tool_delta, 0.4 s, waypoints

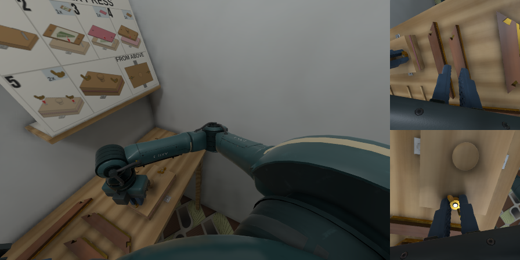R -193 452 200, 1 100 1, 100 -1 -5, 14. L -320 388 34, 38 88 28, -72 48 -50, 14. Base. Camera 510, 0 61 79, 100 0 0

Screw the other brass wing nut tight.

R500499500500500499536 L500500500 B500500500
